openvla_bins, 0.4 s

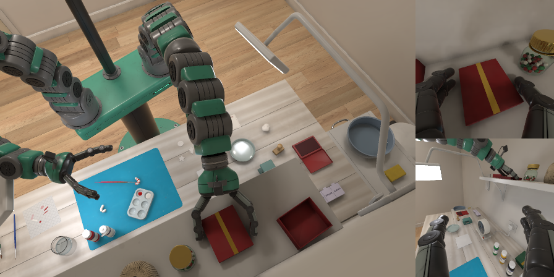R -306 92 830, 100 8 -2, -8 83 -55, 126, tips 0 -75 146, 12 74 147, -12 74 147. L 42 210 662, 16 98 6, -98 15 9, 106, tips 0 63 146, 12 -61 147, -12 -61 147. Camera 1938, -5 -44 -89

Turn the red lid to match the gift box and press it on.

128 128 128 128 128 128 255 128 128 128 128 128 128 128 128 128 128 129 128 128 128 128 178 128 118 128 128 136 128 128 136 128
